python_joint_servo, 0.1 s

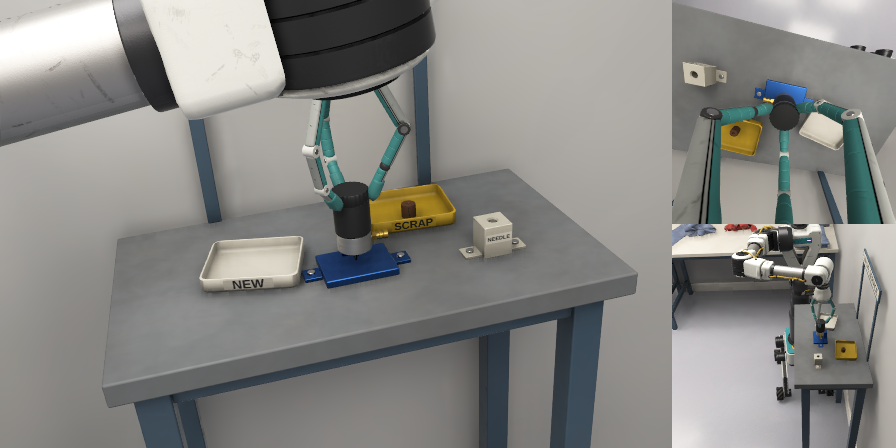R joints 105 19 -93 86 -81 91 90, 526 45 953, -1 0 -100, -92 39 0, 37, tips 0 -24 198, 22 13 199, -21 12 199. Torso joints 287. Camera 304 -680 1294, 24 86 -45, 95 -31 -9
arm.servo_j([1.826, 0.325, -1.622, 1.501, -1.413, 1.587, 1.576])
arm.gripper.move(0.037)
arm.move_thumb(0.000, -0.024, 0.198)
arm.move_index(0.022, 0.013, 0.199)
arm.move_middle(-0.021, 0.012, 0.199)
torso.move(0.287)

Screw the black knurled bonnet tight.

arm.servo_j([1.843, 0.330, -1.644, 1.508, -1.395, 1.568, 2.176])
arm.gripper.move(0.022)
arm.move_thumb(0.000, 0.001, 0.190)
arm.move_index(-0.013, -0.008, 0.183)
arm.move_middle(0.013, -0.007, 0.184)
